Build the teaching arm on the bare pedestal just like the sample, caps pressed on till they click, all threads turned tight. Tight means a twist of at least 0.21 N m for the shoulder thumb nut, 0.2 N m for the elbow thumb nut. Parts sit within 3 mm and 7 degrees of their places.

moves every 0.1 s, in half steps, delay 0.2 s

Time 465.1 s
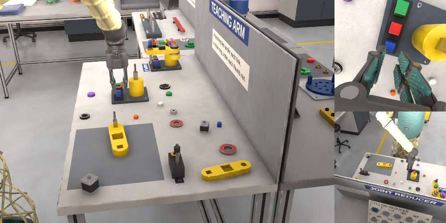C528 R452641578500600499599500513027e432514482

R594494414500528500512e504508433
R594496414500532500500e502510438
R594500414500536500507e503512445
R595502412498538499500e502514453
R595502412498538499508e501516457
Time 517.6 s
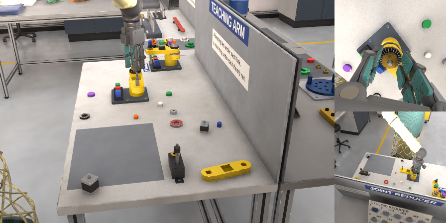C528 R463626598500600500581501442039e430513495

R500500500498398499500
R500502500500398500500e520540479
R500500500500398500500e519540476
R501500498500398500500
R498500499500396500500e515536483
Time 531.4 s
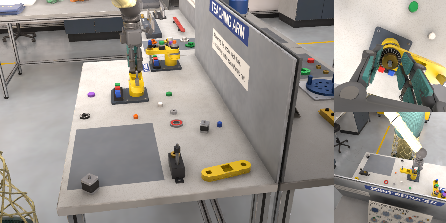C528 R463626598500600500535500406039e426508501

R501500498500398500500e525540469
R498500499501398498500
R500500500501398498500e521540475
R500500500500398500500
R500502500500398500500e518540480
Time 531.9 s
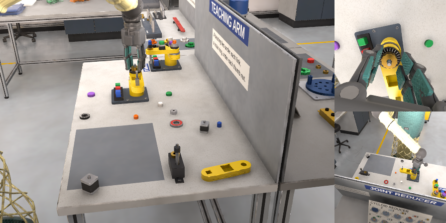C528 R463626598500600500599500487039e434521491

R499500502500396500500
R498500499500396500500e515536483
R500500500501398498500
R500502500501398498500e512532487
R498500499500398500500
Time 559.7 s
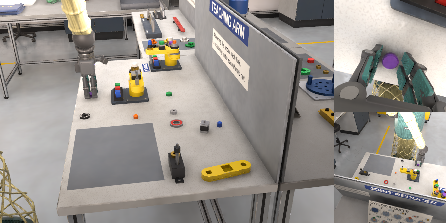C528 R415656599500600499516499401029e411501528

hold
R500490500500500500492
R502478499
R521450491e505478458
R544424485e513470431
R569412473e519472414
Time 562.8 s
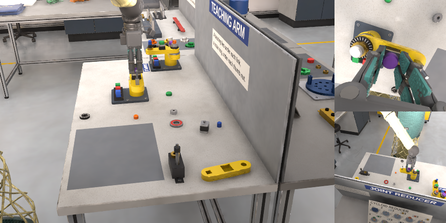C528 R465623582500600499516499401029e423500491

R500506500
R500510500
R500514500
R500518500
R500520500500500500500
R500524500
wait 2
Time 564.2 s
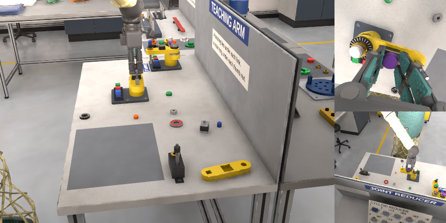C528 R465623582500600499516499401029e423500491

hold
R499498502500500500510
hold
hold
R498500499
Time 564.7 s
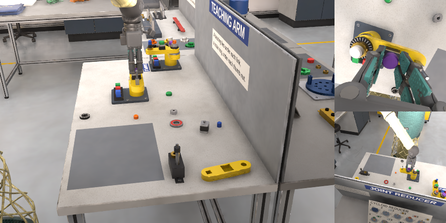C528 R465623582500600499516499401035e423500490

hold
hold
hold
R500488500
R501472498
R506452491
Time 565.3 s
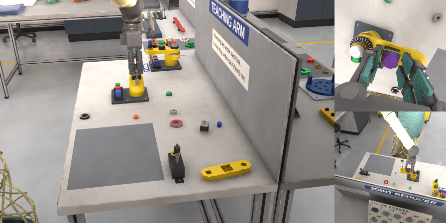C528 R465623582500600499516499401039e423500490

R518440478500500500504e491480466
R540460453e501494451
R559494429500500500510e513512445
R571530414e522528444
R574552410500500500507e529542446
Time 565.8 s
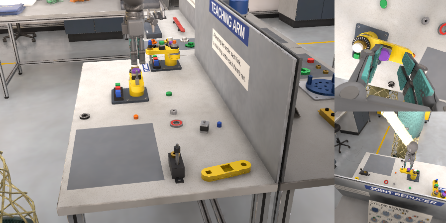C528 R471612574500600500516500401047e422497480

R574566412e532550453
R573572416498500499503e532554459
R568580417e531558463
R565584422e530560467
R555586434e527560476
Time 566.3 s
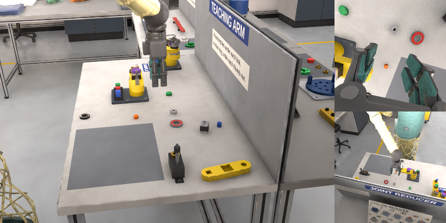C528 R490626553500600499516500401061e429508469

R543582449e523554485
R524564471e516540496
R509538490e508522500
R500516500
hold
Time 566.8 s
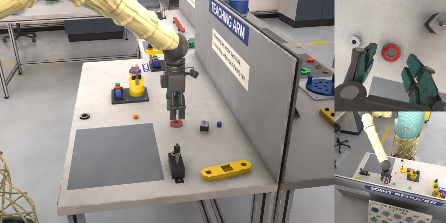C528 R503648537499600499516499401061e436523463

hold
hold
R499514502
R499528502
R499530502
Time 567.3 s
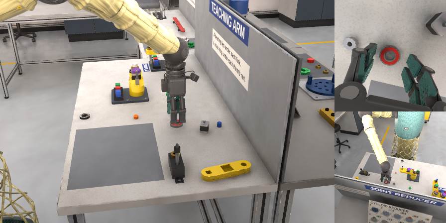C528 R503651537500600499516499401061e437525464

R500524500
hold
R500504500
hold
hold
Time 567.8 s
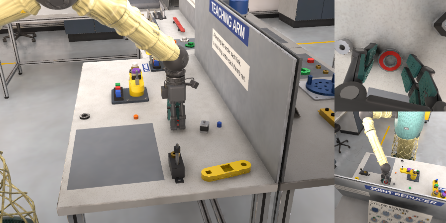C528 R503656537500600499516499401061e438528465

R499498502502500501477
hold
hold
hold
R500498500
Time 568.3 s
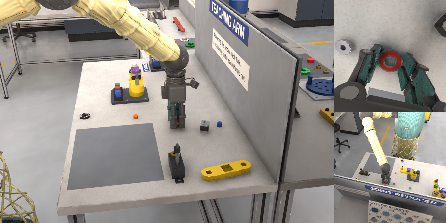C528 R503656537500600500516500401046e438528465

R498490499
R498474501499500498490
R492440506e486466490
R484410514500500500500
R468392525
R452390539e466428503
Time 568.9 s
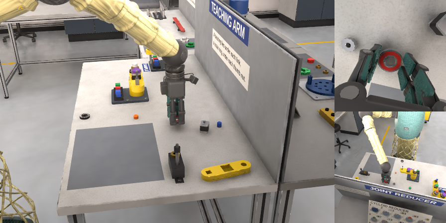C528 R503650537501600499516499401046e436524464

R438398553e466430511
R430410560e466434520
R422420566499500502500e466438526
R417430569e465444530
R419446569e470452535
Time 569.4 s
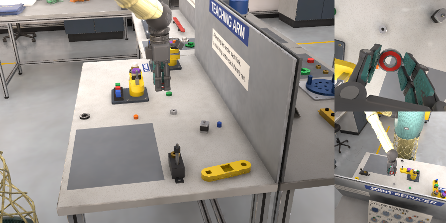C528 R487620550501600500516499401046e425501466

R424466564e475466537
R446498545e490484530
R468526526e502504523
R489544511e512516518
R497552503e515522512
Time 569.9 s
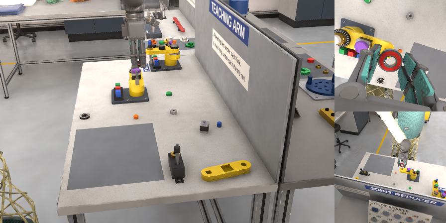C528 R469611565501600499516499401046e419492474

R500538500e512516508
R498518499e505508504
R498506499
hold
hold
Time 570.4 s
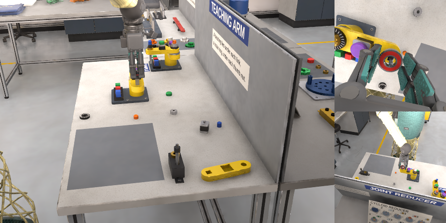C528 R468621566500600499516499401046e422497477

hold
hold
R500502500
R501508498
R501512498
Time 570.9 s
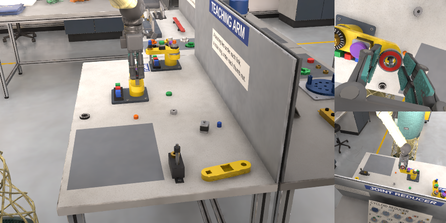C528 R468621566500600499516499401046e422497477

R498510499
R498510501
R499510502
R500510500
R500510500
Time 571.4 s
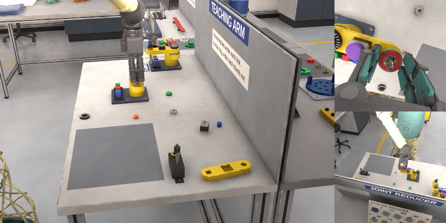C528 R468625566500600499516499401046e423498478

R500510500
R500508500
R499508502
R498510501
R500510500
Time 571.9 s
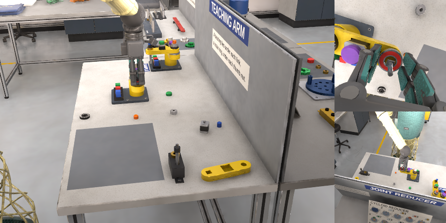C528 R468628566500600499516499401046e424499479

R500510500
R500506500
hold
hold
R500502500500500500510
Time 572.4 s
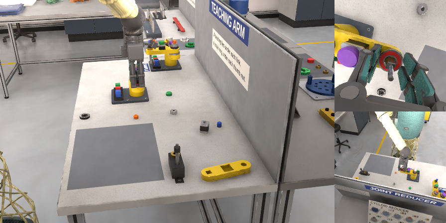C528 R468630566500600500516499401046e424500480

R500502500500500500509
hold
hold
hold
hold
hold
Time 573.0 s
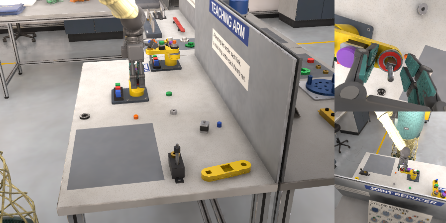C528 R468630566500600500516500401056e424500480

hold
R498484499e498496491
R500468500e494490486
R501444498e486478482
R505426491e480470474
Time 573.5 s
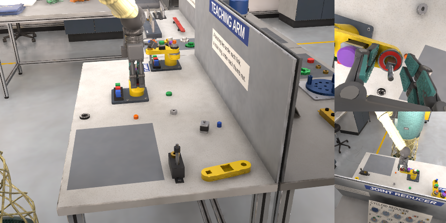C528 R468629566500600499516499401055e424500479

R519426468e481472455
R535442441500498500500e487486441
R554466415500496500500e497502427
R566490396499494502500e505516421
R569510390499494502500e508526424
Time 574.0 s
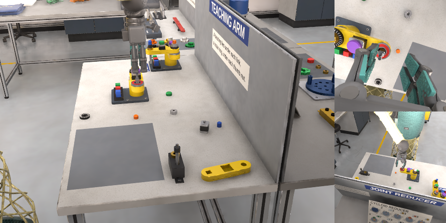C528 R473611557501600500517500401055e420494464

R569522390500496500500e509532428
R567528392498494499500e510536432
R567532392498494499500e511540437
R566540394499494498500e509542442
R566542394499494498500e510544447
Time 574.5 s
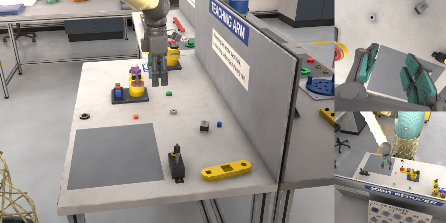C528 R492615526499600500523500403055e422503444

R566544396500494500500e511548451
R566544396500494500500e510550455
R564548395498494499500e511554459
R563550397499494498500e512554464
R565552399499494498500e513556468
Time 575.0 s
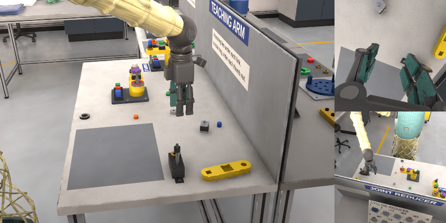C528 R509626500499600500528500404055e425514432

R563552399499496498500e516560473
R559554406e514560479
R552552417501498498500
R536542445
R518528472
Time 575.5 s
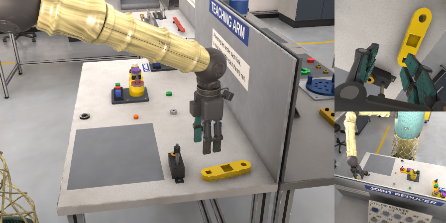C528 R526640472500600500532500405055e429531424

R506512493
hold
R501498502498500499500
hold
hold
